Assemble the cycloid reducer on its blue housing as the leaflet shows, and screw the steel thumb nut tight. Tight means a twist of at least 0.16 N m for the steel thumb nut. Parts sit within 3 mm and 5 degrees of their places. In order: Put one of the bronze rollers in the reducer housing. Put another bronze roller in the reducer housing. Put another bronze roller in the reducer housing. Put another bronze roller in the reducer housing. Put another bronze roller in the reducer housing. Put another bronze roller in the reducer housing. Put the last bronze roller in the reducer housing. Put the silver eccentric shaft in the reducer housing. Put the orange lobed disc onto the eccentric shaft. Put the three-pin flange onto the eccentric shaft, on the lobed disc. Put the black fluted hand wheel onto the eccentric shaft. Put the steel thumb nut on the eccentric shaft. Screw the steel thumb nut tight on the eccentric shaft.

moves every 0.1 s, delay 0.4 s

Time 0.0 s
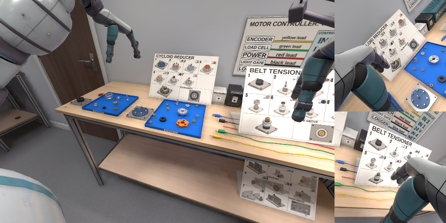C531 R585540325500600499566501575119t521487652i530630654m506630655e633544232 L454525406499600500433499426119t521514652i530370654m506370654e362538335

hold
R500498500 L500498500
R500494500e499494499 L500494500e499495499
R499488499e499489499 L499489499e499489499
R499483499e498484498 L499483499e498482497
R499480499e497482499 L499480499e497476496
R500474500e496478499 L500473500e496469495
R500472500e496477500 L500472499e496466495
R500472500e496477500 L500473500e497467495
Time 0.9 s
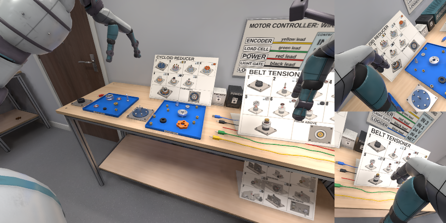C531 R585540325500600499566501575119t521487652i530630654m506630655e633544232 L454524406499600500433499426119t521514652i530370654m506370654e363538335

R500475500e497478499 L500475500e497471496
R500478500501500499500e497480498 L500477500501500499500e497473496
R500477500e497479498 L500477500e496473495
R500475500e497477499 L500474500e496469495
R500475500e497478499 L500476500e498470496
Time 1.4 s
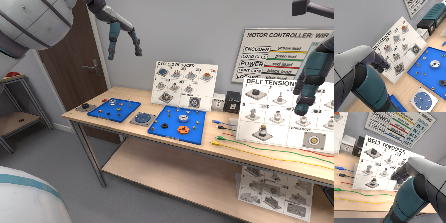C531 R587538327500600499566501575119t521487652i530630654m506630655e633545235 L455523408499600500433499426119t521513652i530370654m506370654e363534335

R500478500e497480499 L500478500e498473496
R500479500e497481499 L500480500e497475496
R500478500e497480499 L500478500e497472496
R500477500e497479499 L500477500e497471495
R500480499e497482499 L500480500e497474496
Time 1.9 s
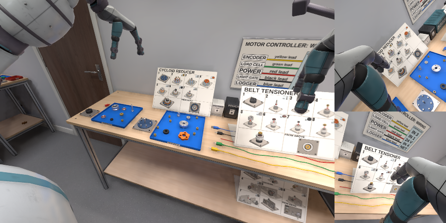C531 R589537330501600500566500575119t521487652i530630654m506630655e634545236 L457522410500600500433500426119t521514652i530370654m506370654e363531335

R500480499e496482499 L499479499e497474495
R500479500e496481499 L499479500e496473495
R500477500e495480499 L500477500e496470494
R499479500e495481498 L500478500e496469494
R499476500e494479498 L500476499e496466493
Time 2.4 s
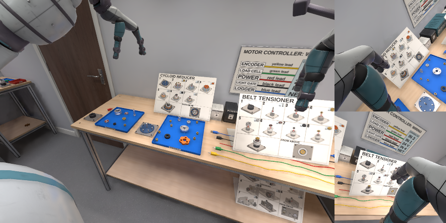C531 R591538331501600500566500575119t521487652i530630654m506630655e634546238 L459523412500600500433500426119t521513652i530370654m506370654e364527335

R500478500e494481497 L500478499e495466492
R500476500e493481498 L500476500e495462491
R500479500e493482497 L500478501e495463491
R500481500e492484496 L500480501e496464491
R501486500e491486494 L501485501e496466492
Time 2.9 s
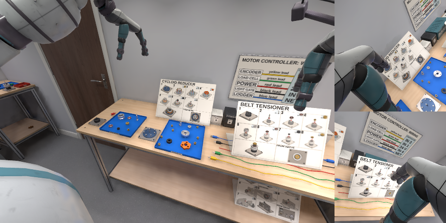C531 R594539335501600500566500575119t521487652i530630654m506630655e635550240 L462524415500600500433500426119t521513652i530370654m506370654e365524335

R501490501e491490494 L501490501e496469492
R501497502499500500500e492498497 L502496501500500500500e498479495
R501504501499500501500e495506501 L502502502
hold
L500500501500500500500
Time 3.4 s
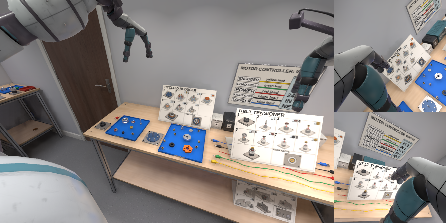C531 R599543340500600500566500575119t521487652i530630654m506630655e636555244 L467528421500600500433500426119t521514652i530370654m506370654e368519336

hold
R499497499
hold
hold
Li501500500m501500500
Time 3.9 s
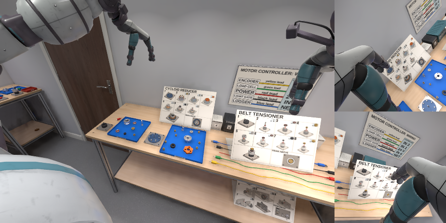C531 R600547342499600499566501575119t521487652i530630654m506630655e635558244 L469532423499600500433499426119t521514652i530370654m506370654e369517336

Li503500500m502500500
Lm503500500
Li503499500
hold
L500499500
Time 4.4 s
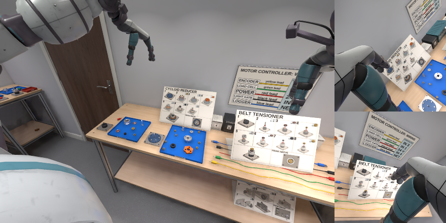C531 R600547342500600499566501575119t521487652i530630654m506630655e635558245 L469532423499600500433499426119t521514652i530371654m506370654e369516337

hold
hold
hold
hold
L501500500
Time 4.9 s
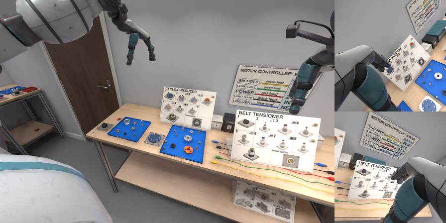C531 R600547342500600499566501575119t521487652i530630654m506630655e635558245 L469532423499600500433499426119t521514652i534370653m509370654e369516337

L502501501500501500500
L503502502
L503502503500502500500e503500503
L504503503500502501500e504500504
L505504503500503501500e504501504
L506503504501503501500e504500504
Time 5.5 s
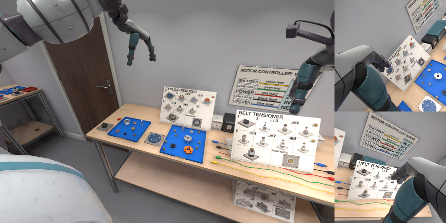C531 R600547342500600499566501575119t521487652i530630654m506630655e635558245 L469532423499600500432499426119t521514652i534370654m509370654e369516337

L506504504500503500500e504500504
L507505504500504500500e505500505
L507507504500504501500e505500505
L508508505501504501500e506501506
L509507506501505501500e506500506
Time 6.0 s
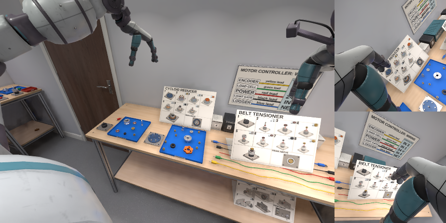C531 R600547342500600499566501575119t521487652i530630654m506630655e635558245 L472533425498600500429498430119t521514652i534370654m509370654e371515339

L510510506500505501500e507501507
L511508506500505500500e508501508
L511511506500505500500e508502508
L511512506500506500500e508503508
L512512507500506500500e508501507
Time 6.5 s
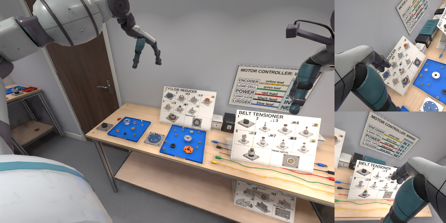C531 R600547342500600499566501575119t521487652i530630654m506630655e635558245 L476537427496600501424497435119t521514652i534370654m509370654e374515341

L512513507500506500500e509504509
L513513507500506500500e509505509
L512515507500506500500e509505509
L512516507501506500500e508505508
L513516507501506500500e508506508
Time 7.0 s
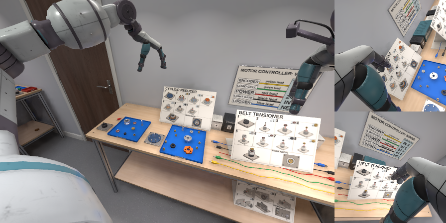C531 R600547342500600499566501575119t521487652i530630654m506630655e635558245 L481543430495600501418497443119t521514652i534370654m509370654e378515345

L513516506500506499500e509507509
L513517506500506499500e509508509
L512519507500505499500e509509509
L512519507500505499500e508509508
L512519506500506499500e509507508
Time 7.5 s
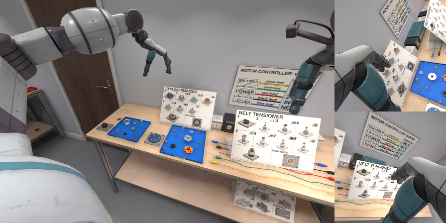C531 R601547342500600499566501575119t521487652i530630654m506630655e635558245 L488551434495600502413496452119t521514652i534370654m509370654e383518350

L512518506500506499500e508507507
L511520505500505499500e508510508
L510519505500504499500e507510507
L509520505500504499500e507510507
L509520505500504498500e506511507
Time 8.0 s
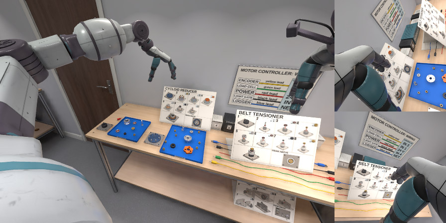C531 R600546342500600499566501575119t521487652i530630654m506630655e635558245 L494559437497600502408497461119t521514652i534370654m509370654e387521354

L509518505500504498500e505510506
L508518504500504499500e505509505
Re500502502 L507518503500504499500e506510505
L506517504500503498500e505511504
L505515504500503498500e503509503
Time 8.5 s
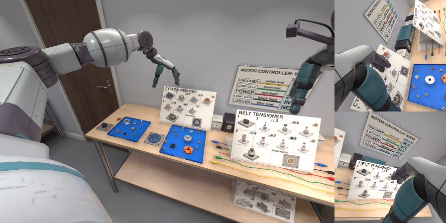C531 R600546342500600499566501575119t521487652i530630654m506630655e635558245 L499569439499600501405499468119t521514652i534370654m509370654e391526357

L504516503e504507503
L504518502500502499500e504510504
L505511503500502498500e503508503
L503512502500502499500e503508503
L502510502500502499500
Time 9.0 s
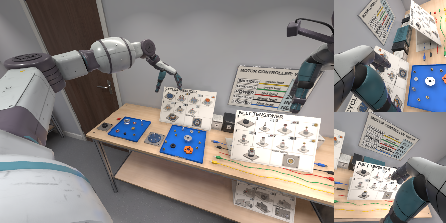C531 R601546342500600499566501575119t521487652i530630654m506630655e635558245 L502578441501600501403501474119t521514652i534370654m509370654e394531360

L502509501
L502508501
L502506500500501500500
L501504500
Le501504501
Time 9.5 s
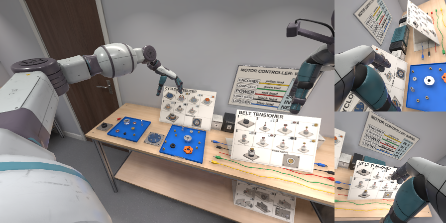C531 R600546342500600499566501575119t521487652i530630654m506630655e635558245 L504584442502600501403503477119t521514652i534370654m509370654e396534361

L500501501
hold
hold
hold
hold
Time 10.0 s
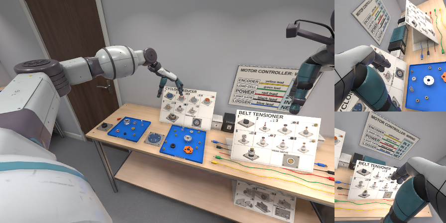C531 R600547342500600499566501575119t521487652i530630654m506630655e635558245 L505586442502600501402503478119t521514652i534370654m509370654e397535362

L501507499t500498501i500503501m500502500
L502515497t500495501i500506501m500506500e499496499
L505530495t500491501i500509501m500509500e500492499
L507541493t500489501i500510500m500511500e502490500
L508553491500499500500t500488501i500510500m500511500e503495501
L509556491i500510500m500511500e505501503
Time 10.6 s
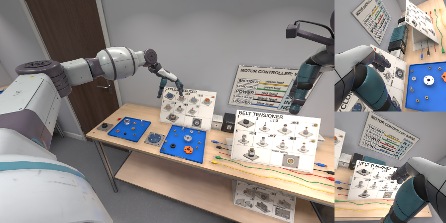C531 R601547342500600499566501575119t521487652i530630654m506630655e635558245 L505588442502600501402503478119t521513652i534371654m509371654e397536362

L509558490i500510500m500511500e509502505
L509558490500500499500t500499498i500511500m500511500e511503506
L509557490t500496499i500511500m500511500e514502507
L508560489500499500500t500492500i500511500m500511500e517507509
L508556491t500490500i500511500m500511500e517507508
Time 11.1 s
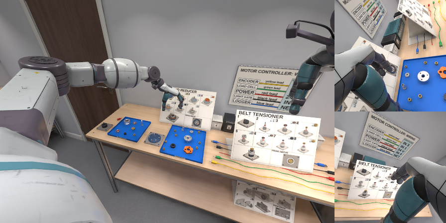C531 R600547342500600499566501575119t521487652i530630654m506630655e635558245 L508611438502600501403502477089t522497655i534388655m509387654e398533362

L506553493t500489500i500511500m500511500e519509509
L503546496t500490500i500511500m500511500e515512507
L502537498t500490500i500511500m500511500
L501525499t500490500i500511500m500511500
L500516499t500489500i500506500m500505500
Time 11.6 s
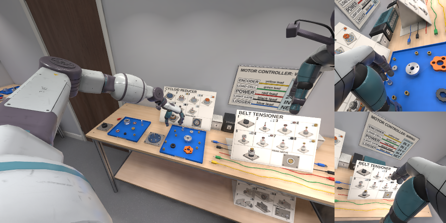C531 R600547342500600499566501575119t521487652i530630654m506630655e635558245 L512640433502600500403502476064t522489654i534405655m509405654e406535366

Lt500489500i500506500m500505500
L500502500t500489500i500503500
Lt500497499i500503499m500502499
Lt501487497i499507498m500508498
Lt500498500i500500499m500501500
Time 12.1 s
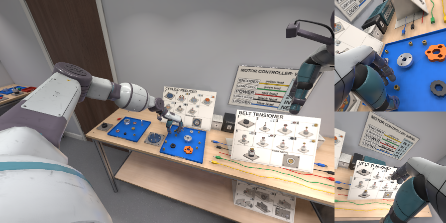C531 R600547342500600499566501575119t521487652i530630654m506630655e635558245 L513655432503600500403503477032t522472654i534420655m509419655e412541369

L500500499t499497501i500498501
L502501498t500498500i500499500m500499500
L503502497t501486496i499507499m500506498
L504503497t500499500i500499500m500499500
L502504497t499504501
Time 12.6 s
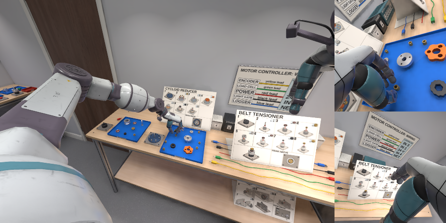C531 R600547342500600499566501575119t521487652i530630654m506630655e635558245 L513655432503600501403503476017t522462653i533425654m509425654e412541369

L501505499i501495501
L500506500
L501506500t500501500
L500506500
L500505500
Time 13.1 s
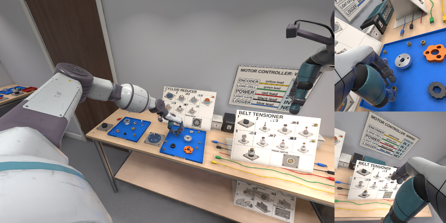C531 R600547342500600499566501575119t521487652i530630654m506630655e635558245 L514656431503600500403503476017t521460653i533423654m509423654e412541369

L500505500
L501505500
L500504500
L500503500
L500503500
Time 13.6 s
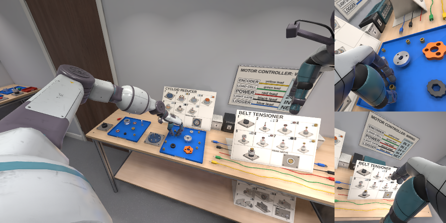C531 R600547342500600499566501575119t521487652i530630654m506630655e635558245 L514659431503600500403503476019t521462653i534422654m509422654e413543369

L500504500
L500504500
L500504500
L500500500
hold
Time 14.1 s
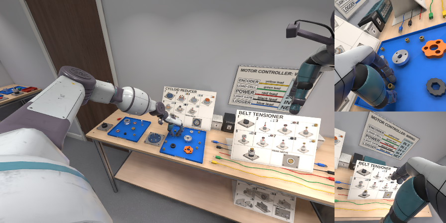C531 R600547342500600499566501575119t521487652i530630654m506630655e635558245 L514661431503600500403503476019t521462653i534422654m509422654e414544370

hold
hold
hold
hold
Lt500498500i500502500m500502500
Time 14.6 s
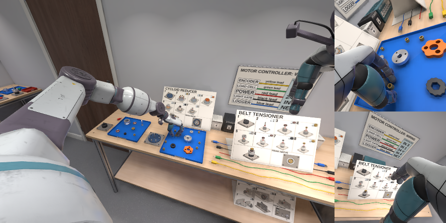C531 R600547342500600499566501575119t521487652i530630654m506630655e635558245 L514661431503600500403503476019t521462653i534422654m509422654e414545370

L501500500t500496500i500505500m500504500
L502500501
Lt500496500i500505500m500504500
Lt500496500i500505500m500504500
Li500505500m500504500
Lt500496500i500505500m500504500
Lt500501500i500506500m500499500
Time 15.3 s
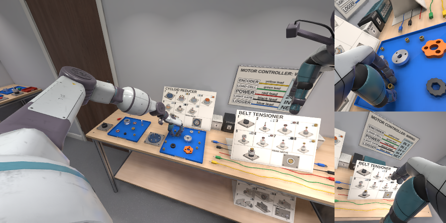C531 R600547342500600499566501575119t521487652i530630654m506630655e635558245 L515661431503600501403503476013t521459653i534426655m509426654e414545370

L500501500t500498499i499501499m500500499
L500502500t500494498i499501499m500502499
Lt501490497i499500498m500505498
hold
Li499503499
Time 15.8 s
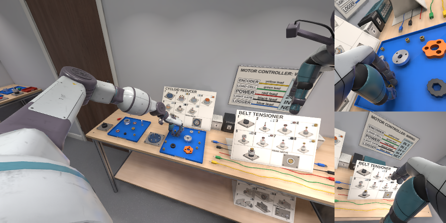C531 R600547342500600499566501575119t521487652i530630654m506630655e635558245 L515661431503600501403503476005t522456653i534432655m509429655e414545370

Lt500493498
hold
L500500500
L500497500
L500492500
